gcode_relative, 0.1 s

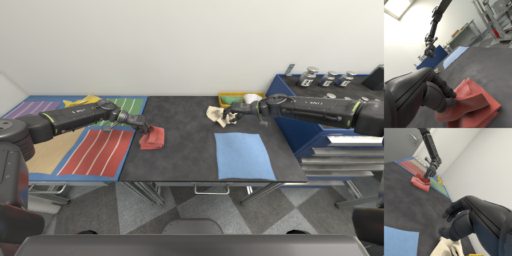R 559 -175 931, 15 34 -93, 40 84 37, 20, tips 13 23 105, 20 56 106, 5 55 105, -8 34 55, -18 33 50. L 526 225 869, -1 -32 -95, 2 95 -32, 0, tips 12 -26 104, 20 -35 103, 5 -36 104, -8 -36 47, -18 -35 42. Base. Head 0 50. Camera 131 0 1376, 64 0 -77, 0 -100 0

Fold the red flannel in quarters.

T1 G91 G1 X0.0 Y0.0 Z0.0 A0.0 B0.0 C0.0 S19.9
T2 G91 G1 X0.3 Y3.5 Z-4.4 A-2.0 B0.0 C0.0 S0.0
